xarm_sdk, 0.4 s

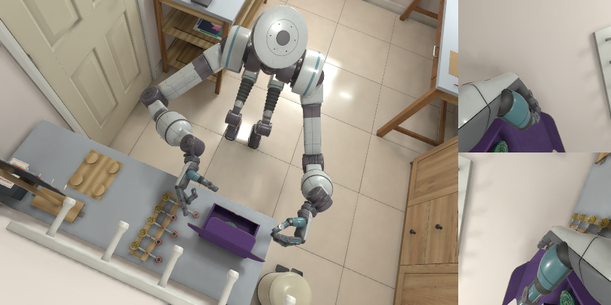R 917 -104 211, 57 80 20, 82 -53 -21, 86, tips 21 -14 152, 21 130 153, 9 55 93. L 945 212 223, 41 -89 18, -91 -38 17, 0, tips 20 -49 152, 30 -64 155, 6 -63 154. Base. Camera 1173 -42 1285, -41 -1 -91, -29 95 12
right.set_servo_cartesian([916.6, -104.5, 211.4, -47.6, -73.1, -76.7])
right.set_gripper_position(612)
right.move_thumb(21.3, -13.9, 151.7)
right.move_index(21.4, 129.5, 152.7)
right.move_middle(8.8, 54.6, 93.1)
left.set_servo_cartesian([945.0, 211.5, 223.3, 43.6, -75.7, 70.1])
left.set_gripper_position(0)
left.move_thumb(20.3, -48.9, 152.2)
left.move_index(30.3, -64.0, 154.6)
left.move_middle(5.7, -63.0, 153.7)
base.move(0.0, 0.0, 0.0)

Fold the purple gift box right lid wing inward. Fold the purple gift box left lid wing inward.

right.set_servo_cartesian([916.4, -104.6, 211.4, -47.4, -73.1, -76.9])
right.set_gripper_position(606)
right.move_thumb(25.8, -11.5, 152.7)
right.move_index(22.0, 131.7, 152.2)
right.move_middle(8.8, 54.6, 94.1)
left.set_servo_cartesian([945.6, 212.8, 221.0, 44.3, -73.6, 69.2])
left.move_thumb(20.7, -50.1, 151.9)
left.move_index(30.1, -62.9, 154.2)
left.move_middle(5.8, -63.1, 153.7)
base.move(0.2, 0.0, 0.0)
